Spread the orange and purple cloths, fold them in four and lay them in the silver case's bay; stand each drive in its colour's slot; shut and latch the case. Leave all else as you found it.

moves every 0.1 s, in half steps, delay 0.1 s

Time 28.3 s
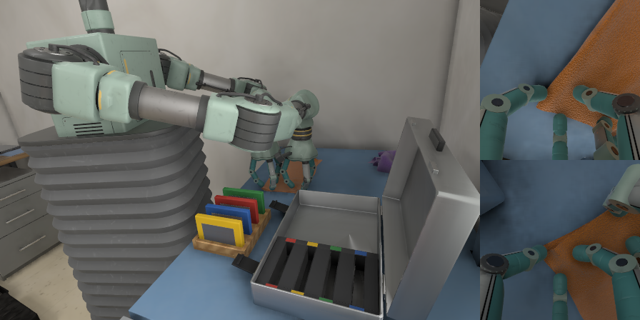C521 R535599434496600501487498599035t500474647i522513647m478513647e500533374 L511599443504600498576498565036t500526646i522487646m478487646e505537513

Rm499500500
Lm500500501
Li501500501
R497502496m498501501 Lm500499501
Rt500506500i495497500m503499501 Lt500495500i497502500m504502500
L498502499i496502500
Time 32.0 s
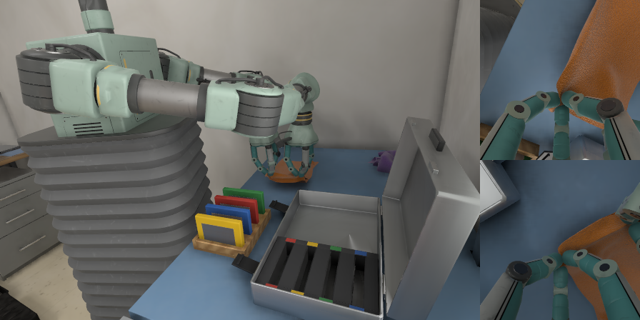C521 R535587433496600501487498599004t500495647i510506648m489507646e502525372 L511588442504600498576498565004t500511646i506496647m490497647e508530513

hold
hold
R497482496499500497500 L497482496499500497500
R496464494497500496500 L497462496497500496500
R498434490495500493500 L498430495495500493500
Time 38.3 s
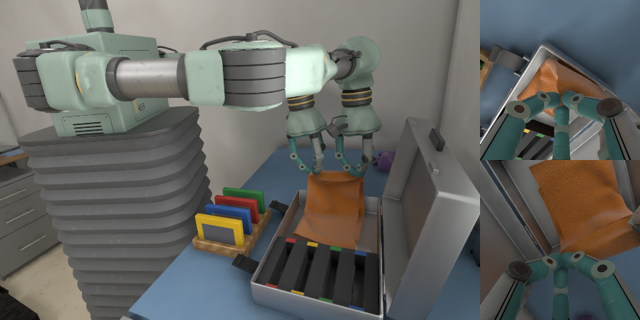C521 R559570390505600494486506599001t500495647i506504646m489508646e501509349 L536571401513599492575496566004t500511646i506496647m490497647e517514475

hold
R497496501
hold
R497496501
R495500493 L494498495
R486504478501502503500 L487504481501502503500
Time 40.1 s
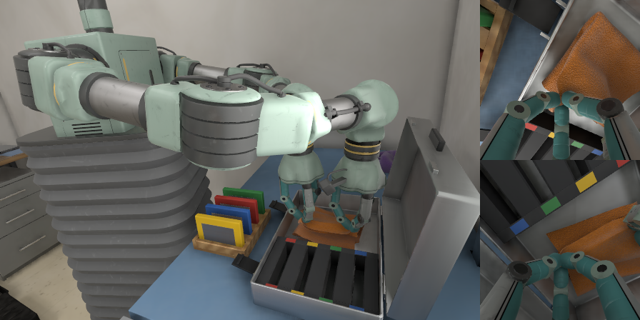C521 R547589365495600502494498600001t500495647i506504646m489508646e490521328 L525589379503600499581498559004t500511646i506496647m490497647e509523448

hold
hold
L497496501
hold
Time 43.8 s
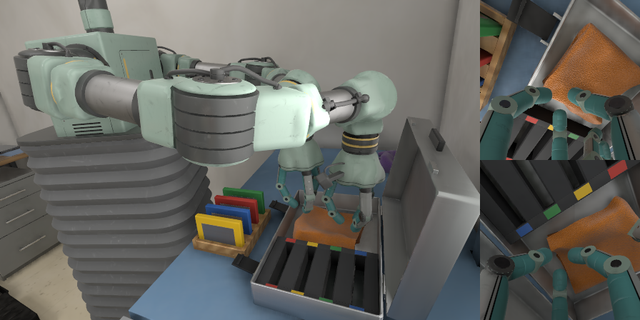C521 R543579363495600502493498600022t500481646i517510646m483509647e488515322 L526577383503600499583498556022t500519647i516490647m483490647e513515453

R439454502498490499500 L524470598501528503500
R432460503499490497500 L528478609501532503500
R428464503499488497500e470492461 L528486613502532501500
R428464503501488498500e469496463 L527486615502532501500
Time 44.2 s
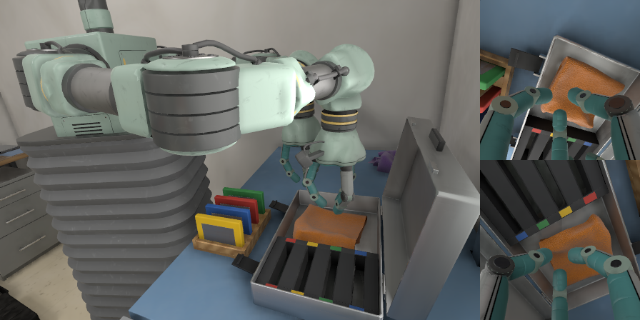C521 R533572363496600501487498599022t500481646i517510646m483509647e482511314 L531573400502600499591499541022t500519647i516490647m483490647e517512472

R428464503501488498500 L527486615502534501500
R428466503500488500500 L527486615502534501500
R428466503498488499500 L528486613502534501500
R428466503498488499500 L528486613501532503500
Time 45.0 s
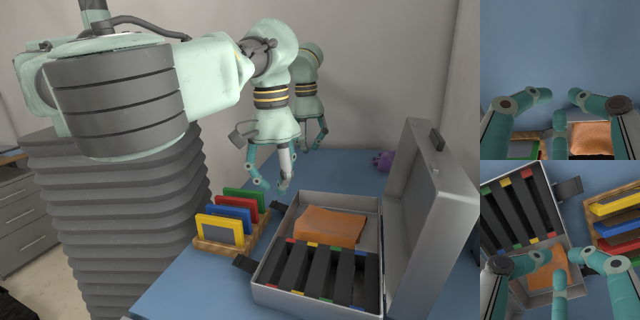C521 R506559364500600501471499596022t500481646i517510646m483509647e470506303 L542569442501600499600499498022t500519647i516490647m483490647e514504509

R448476502498490499500 L517490579502524501500
R464482501 L512492554502516501500
R482490500 L507496528
L502496510500504500500
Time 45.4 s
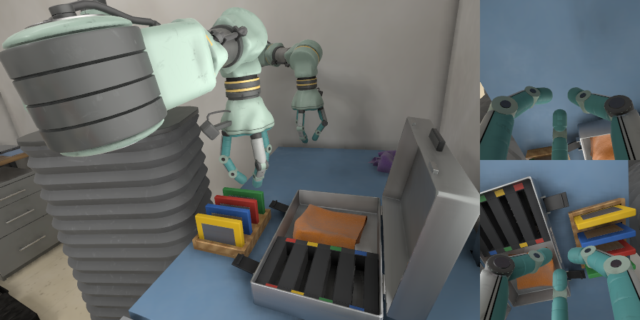C521 R498555364501600500466501594022t500481646i517510646m483509647e468504301 L546567456500600500599500484022t500519647i516490647m483490647e511501517

hold
hold
L497498501
hold
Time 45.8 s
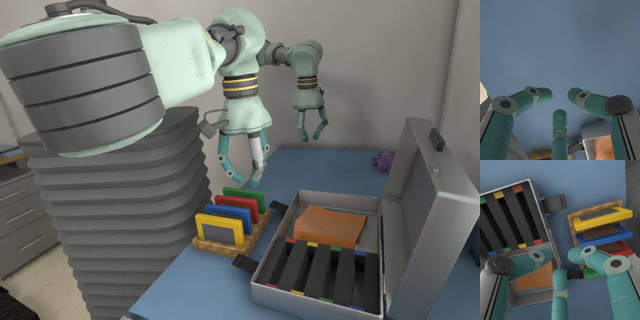C521 R497555364500600500466500594022t500481646i517510646m483509647e468504301 L546567457500600500598500483022t500519647i516490647m483490647e510501518

hold
L498500499
hold
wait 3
B500500493
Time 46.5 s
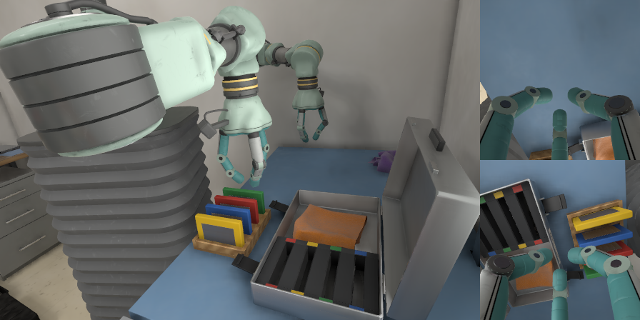C521 R498555364500600500466500594022t500481646i517510646m483509647e468504301 L546568457500600500599500483022t500519647i516490647m483490647e511502517

B500500482
B500500468
L496496498 B500500456
B500500445
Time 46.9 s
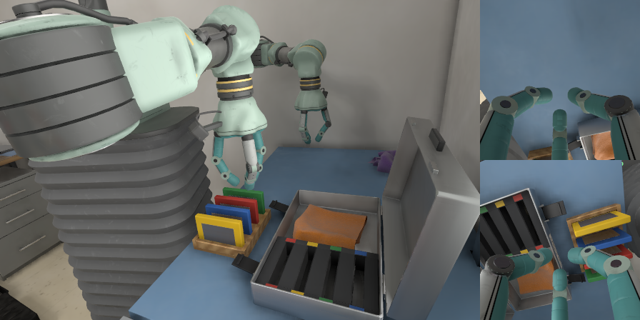C521 R492555357500600500475500597022t500481646i517510646m483509647e457504296 L548568445500600500597500474022t500519647i516490647m483490647e518502508

B500499436
B500499430
B500500426
B500500423
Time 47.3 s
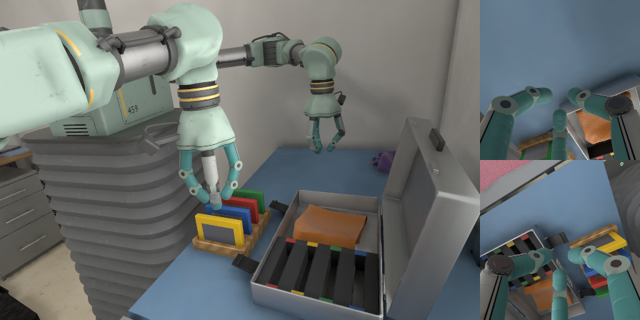C521 R478555343500600500492500600022t500481646i517510646m483509647e429504289 L549568420500600500591500458022t500519647i516490647m483490647e532501485

B500499423
B499499427
B499500432
B500500440
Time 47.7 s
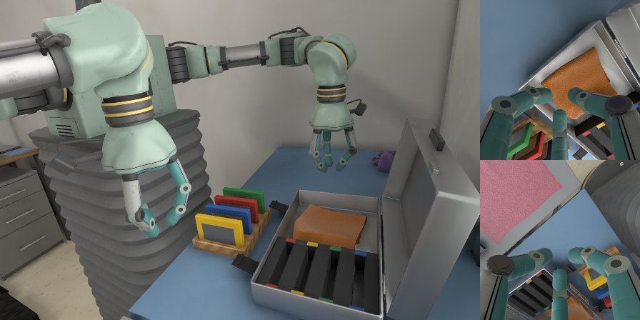C521 R457555330500600500514500599022t500481646i517510646m483509647e398504288 L543568389500600500579500439022t500519647i516490647m483490647e541501456

B500500449
B500500460
B500500472
B500500486
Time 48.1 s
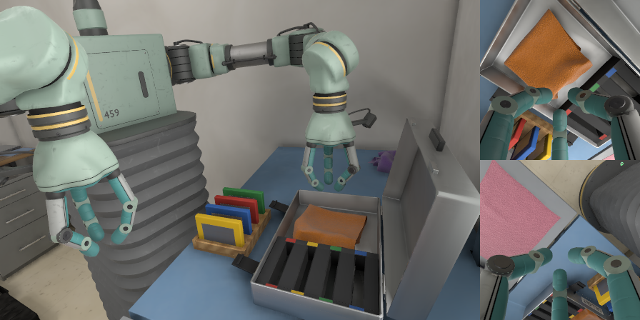C521 R442555324500600500528500596022t500481646i517510646m483509647e380504291 L536568370500600500569500428022t500519647i516490647m483490647e543501440

hold
hold
hold
hold
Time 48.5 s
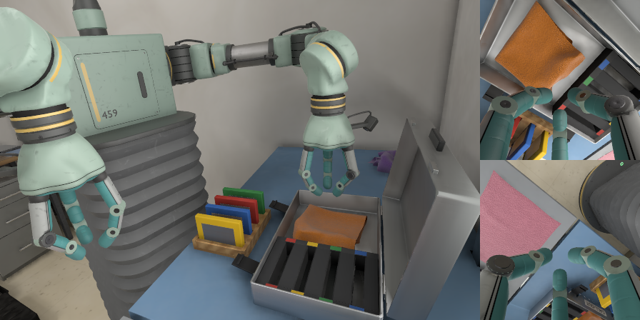C521 R441555324500600500530500595022t500481646i517510646m483509647e379504291 L535568369500600500568500427022t500519647i516490647m483490647e543501439

hold
L506500512t500503500i503499500m498499500
L515502525500502500500
L528506547500504500500
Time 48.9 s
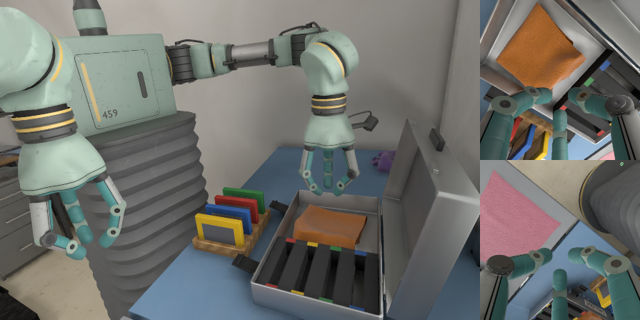C521 R441555324500600500530500596022t500481646i517510646m483509647e379504291 L537568370500600500568500427026t500521647i518490647m482490647e544502441

L538508565500508500500
L551512584500508500500
L559514595500510500500
L565516600500510500500
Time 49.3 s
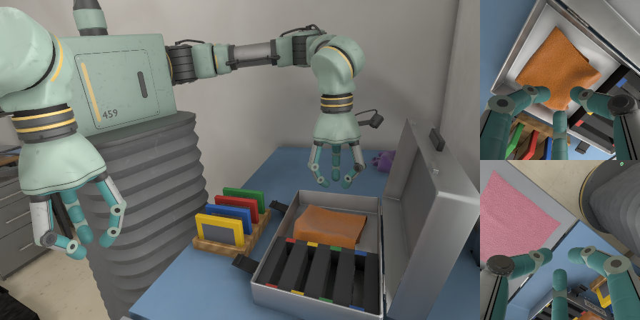C521 R441555324500600500530500596022t500481646i517510646m483509647e379504291 L546571384500600500564500423028t500522647i519489647m481489647e546502455

L564516602500510500500
L564516602500510500500
L562516601500510500500
L563516599501510498500
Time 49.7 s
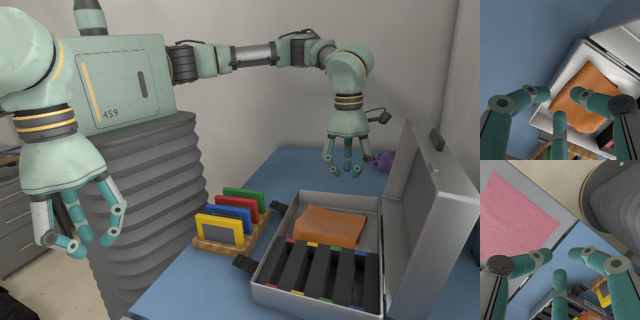C521 R441555324500600500530500596022t500481646i517510646m483509647e379504291 L560575406499600500558500419028t500522647i519489647m481489647e545503472

L563516599501510498500
L565516600501510498500
L562516601500510500500
L563516599500510500500
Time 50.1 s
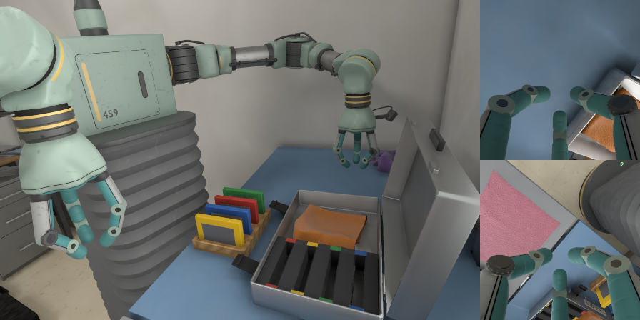C521 R441555324500600500530500596022t500481646i517510646m483509647e379504291 L573578425500600500553500415028t500522647i519489647m481489647e542504485

L562516601500510500500
L563516599501510498500
L563514599501510498500
L563514599501510498500
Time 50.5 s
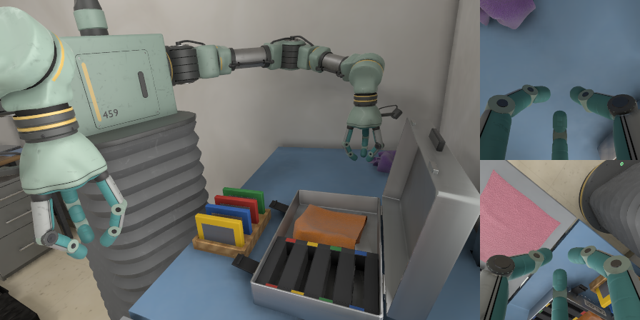C521 R441555324500600500530500596022t500481646i517510646m483509647e379504291 L586582443500600500547500412028t500522647i519489647m481489647e540506494

L562514601500510500500
L562516598500510500500
L560514597501510498500
L555512589501510498500
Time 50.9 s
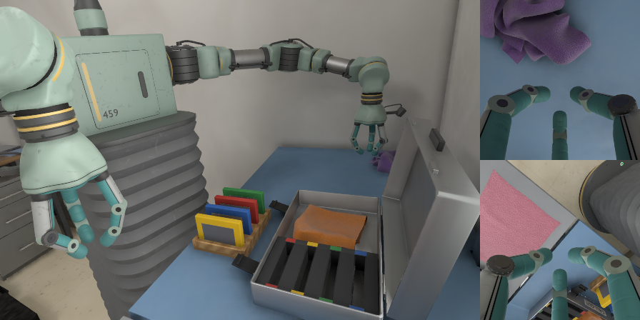C521 R441555324500600500530500596022t500481646i517510646m483509647e379504291 L597585460499600500542500409028t500522647i519489647m481489647e539507496

L548510576501508498500
L536506555501506498500
L522504537501504498500
L509500518
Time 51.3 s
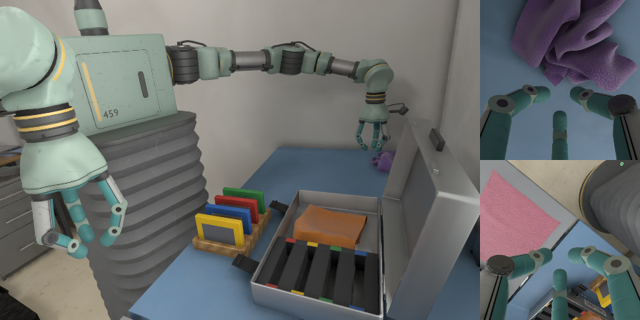C521 R441555324500600500530500596022t500481646i517510646m483509647e379504291 L605587472500600500538500407028t500522647i519489647m481489647e540510493

hold
hold
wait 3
L495494497
hold
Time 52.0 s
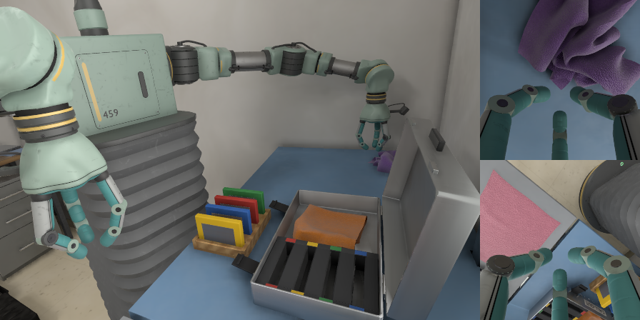C521 R441555324500600500530500596022t500481646i517510646m483509647e379504291 L605587472500600500538500407028t500522647i519489647m481489647e540510493

hold
hold
L496506500
L496520500500498500500
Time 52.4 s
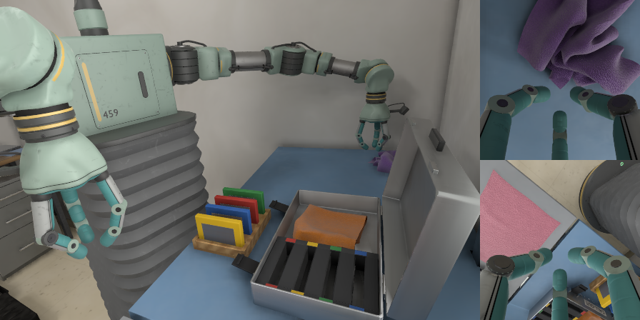C521 R441555324500600500530500596022t500481646i517510646m483509647e379504291 L605588472500600500538500407028t500522647i519489647m481489647e540510493

L496538500500496500500
L496548500500496500500
L496546500500496500500
L496536500
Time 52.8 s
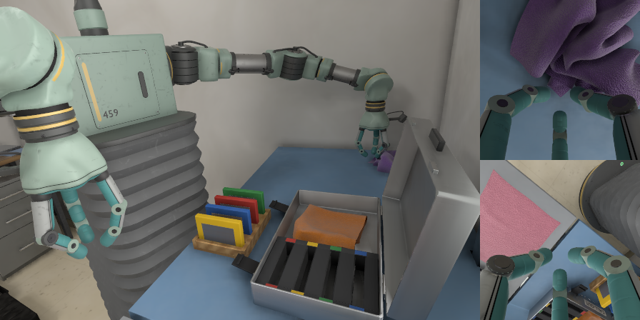C521 R441555324500600500530500596022t500481646i517510646m483509647e379504291 L605597472500600500540500408028t500522647i519489647m481489647e540514490

L496524500
L496514500
L497504501
hold
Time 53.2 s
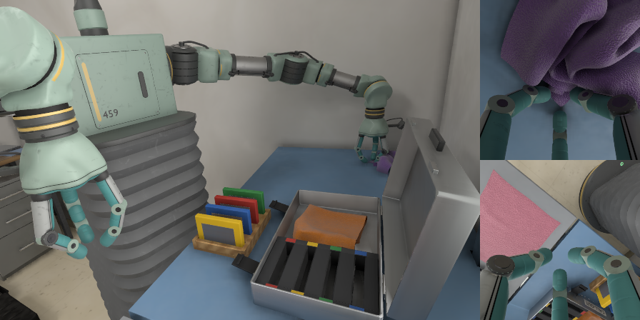C521 R441555324500600500530500596022t500481646i517510646m483509647e379504291 L605600472500600500541500409027t500522647i519490647m481489647e540516489

Li501499500
hold
Lt500501500
Lt500495500i497502500m504503500
hold
Lm504503500
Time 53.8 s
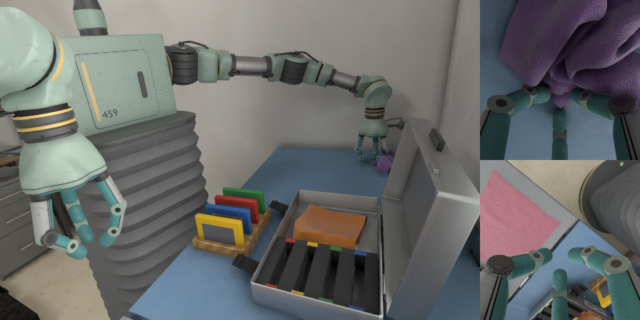C521 R441555324500600500530500596022t500481646i517510646m483509647e379504291 L605600472500600500541500409024t500519646i518490646m483490647e540516489

Lt500496500i497502500m505503500
Lt500496501i497502501m505502500
Lt500496501i497502501m505502500
Lt500496500i497502500m505503500
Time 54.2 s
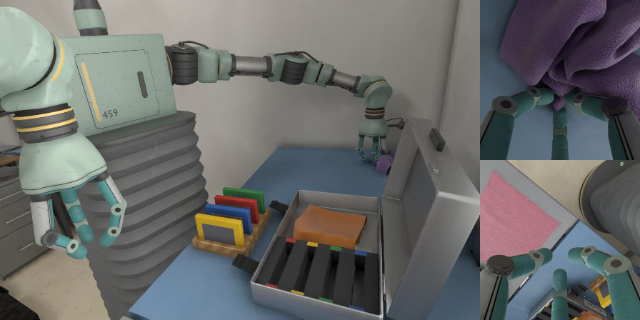C521 R441555324500600500530500596022t500481646i517510646m483509647e379504291 L605600472500600500541500409013t500513647i514492646m488493647e540516489

Lt500495500i496502500m505503500
Lt500495500i496502500m505503500
L495502502t500496500i496502500m505503500
Lt500500499i496503500m505504499
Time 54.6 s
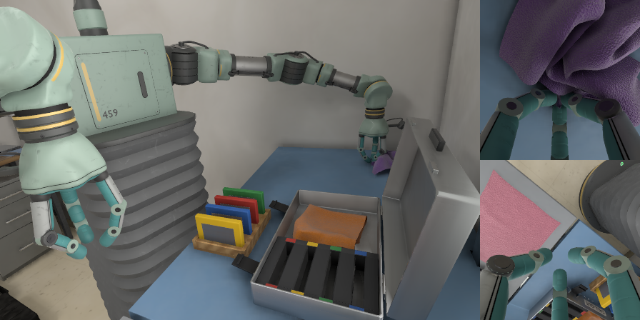C521 R441555324500600500530500596022t500481646i517510646m483509647e379504291 L605599472500600500541499409005t500509647i511494647m492495648e540516489

Lt500500499i495503499m502502499
Li494503499
Lt500496498i495502497m505503497
Lt500491497i491505495m511506494
Lt500488494i486507491m516509490
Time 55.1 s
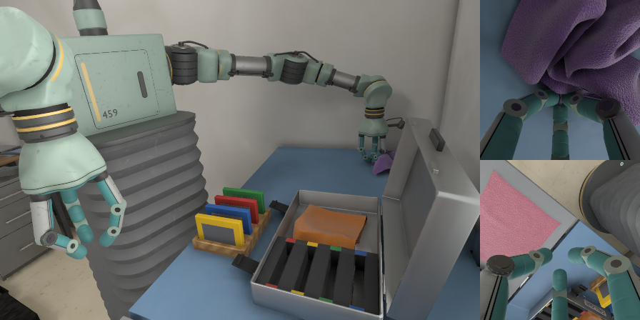C521 R441555324500600500530500596022t500481646i517510646m483509647e379504291 L605599472500600500541500409003t500509647i509495647m493496647e540516489

Lt500487494i485508491m517509490
hold
Lm516508490
hold
Lt500490494
L497500501
L495490502
L491474500
L481446498499500497500
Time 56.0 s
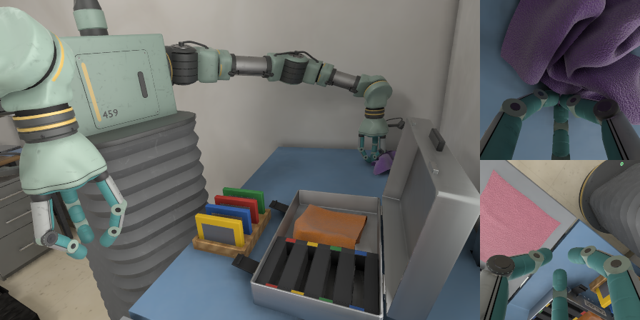C521 R441555324500600500530500596022t500481646i517510646m483509647e379504291 L605598472500600500541500409001t500508646i509496647m493498647e540515490

L471422495498502495500
L457400493497502492500
L445390489495502491500
L438386486494502490500
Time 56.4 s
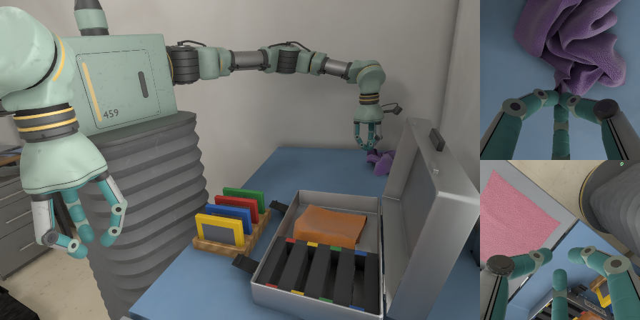C521 R441555324500600500530500595022t500481646i517510646m483509647e379504291 L597579471505600498539496408000t500507646i509496647m493498647e534506505

L434388486494504488500
L433388483494504488500
L433388483495504487500
L432390481494504488500
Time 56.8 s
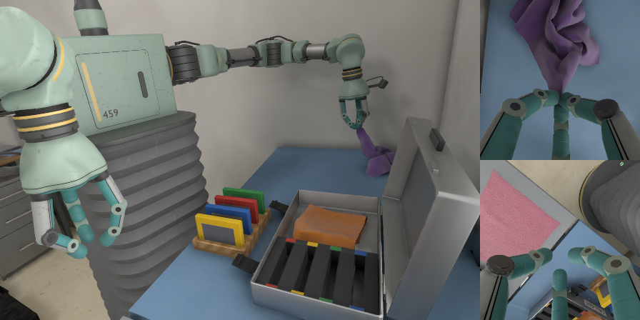C521 R441555324500600500530500596022t500481646i517510646m483509647e379504291 L586561468513599494537490408000t500507646i509496647m493498647e525503518

L431392478494504488500
L429394473494504488500
L430396466495504487500
L430400457495506487500
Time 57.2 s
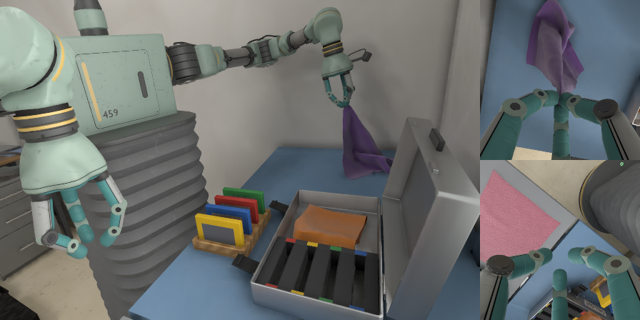C521 R441555324500600500530500596022t500481646i517510646m483509647e379504291 L573541463522597490533483407000t500507646i509496647m493498647e520502524

L428402452495504487500
L427404449494504488500
L427404449494504488500
L427404449495504487500
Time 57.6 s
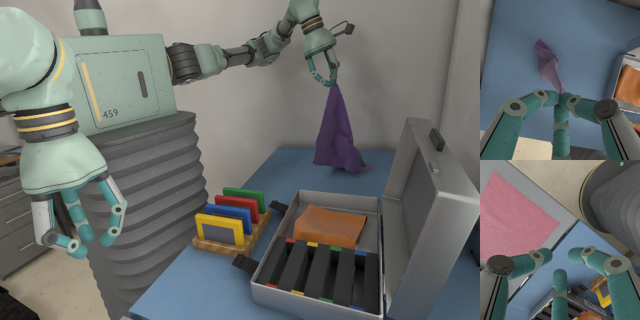C521 R441555324500600500530500596022t500481646i517510646m483509647e379504291 L559521453531594486528477407000t500507646i509496647m493498647e523499521

L428406448495504487500e529458458
L427410445494504488500e531446453
L427416440494504490500e534442443
L423430430491506491500e535444437
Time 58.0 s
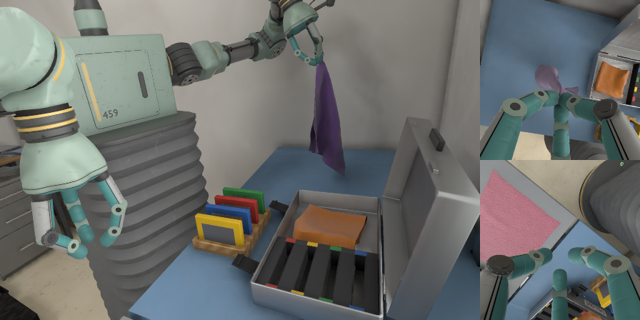C521 R441555324500600500530500596022t500481646i517510646m483509647e379504291 L547506444537591482524472407000t500507646i509496647m493498647e528490513

L425450420489506495500
L426466409488506497500
L428478401487506500500
L429486399487506500500
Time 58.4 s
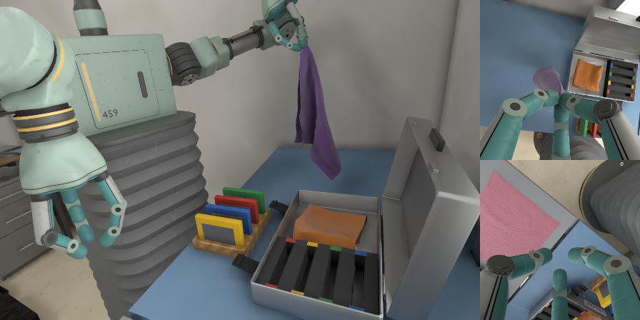C521 R441555324500600500530500596022t500481646i517510646m483509647e379504291 L533499427539588474520464409000t500507646i509496647m493498647e535481498

L429490399484506501500
L433490408487506500500
L442490421487504500500
L457490442491504500500
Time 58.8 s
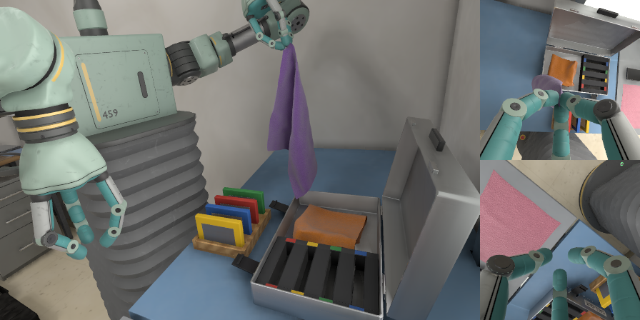C521 R441555324500600500530500596022t500481646i517510646m483509647e379504291 L521497409538586465517457411000t500507646i509496647m494498647e540475478

L469494463493502501500
L484496483
hold
hold
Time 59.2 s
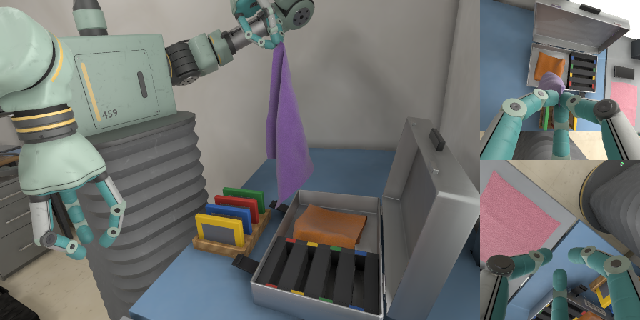C521 R441555324500600500530500596022t500481646i517510646m483509647e379504291 L517497403537585463517454413000t500507646i509496647m494498647e540474471

hold
hold
hold
hold
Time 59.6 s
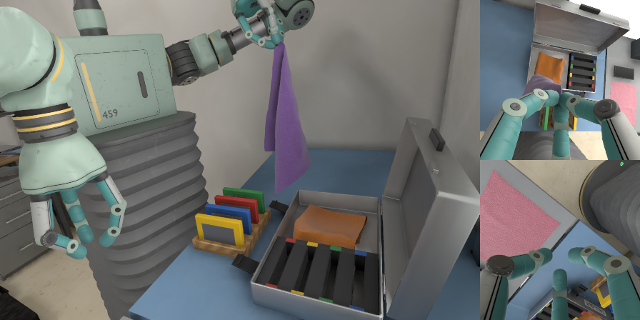C521 R441555324500600500530500596022t500481646i517510646m483509647e379504291 L517497404537585463516454413000t500507646i509496647m494498647e540474471

L499498502
hold
hold
L498498504
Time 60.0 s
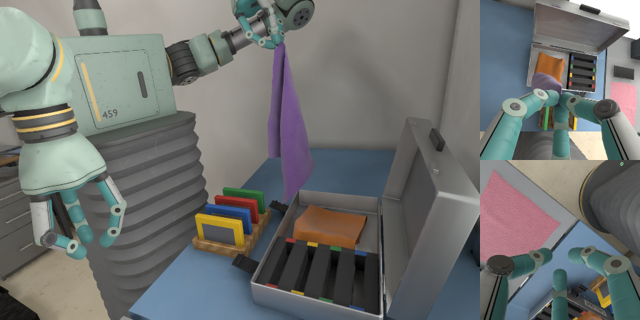C521 R441555324500600500530500596022t500481646i517510646m483509647e379504291 L517497404537585463516454413000t500507646i509496647m494498647e540474471

hold
B500500502
L497498501 B500500510
B500500522
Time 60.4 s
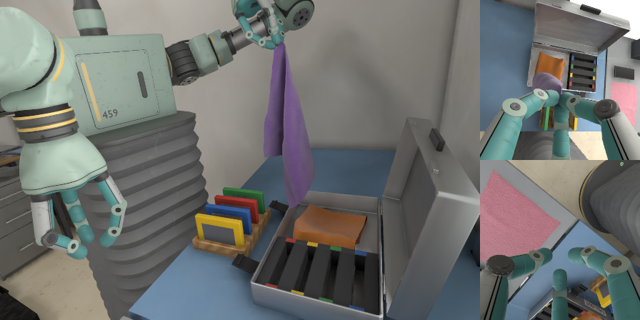C521 R442555324500600500529500596022t500481646i517510646m483509647e381504291 L518497405538585463517454413000t500507646i509496647m494498647e540474473

B500501535
B500501547
B500501558
B500501566
